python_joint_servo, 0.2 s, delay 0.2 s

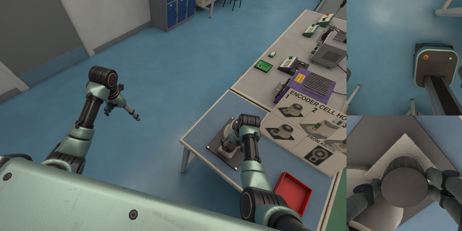R joints 18 -4 68 -4 -86 -109, 513 -205 884, 0 0 -100, -36 93 0, 50, tips 0 -35 146, 12 33 147, -12 33 146. L joints 12 24 105 26 -115 97, 459 346 1060, 0 0 -100, 0 -100 0, 126, tips 0 75 145, 12 -74 147, -12 -74 147. Torso joints 915. Base. Camera 123 18 1664, 54 13 -83, 24 -97 0
right.servo_j([0.319, -0.070, 1.185, -0.068, -1.506, -1.909])
right.gripper.move(0.050)
right.move_thumb(0.000, -0.035, 0.146)
right.move_index(0.012, 0.033, 0.147)
right.move_middle(-0.012, 0.033, 0.146)
left.servo_j([0.206, 0.417, 1.836, 0.458, -2.011, 1.690])
left.gripper.move(0.126)
left.move_thumb(0.000, 0.075, 0.145)
left.move_index(0.012, -0.074, 0.147)
left.move_middle(-0.012, -0.074, 0.147)
torso.move(0.915)
base.move(0.000, 0.000, 0.000)

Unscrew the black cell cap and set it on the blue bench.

right.servo_j([0.323, -0.069, 1.178, -0.064, -1.507, -0.986])
right.gripper.move(0.056)
right.move_thumb(0.000, -0.037, 0.145)
right.move_index(0.012, 0.036, 0.147)
right.move_middle(-0.012, 0.036, 0.146)
base.move(0.000, 0.000, 0.001)
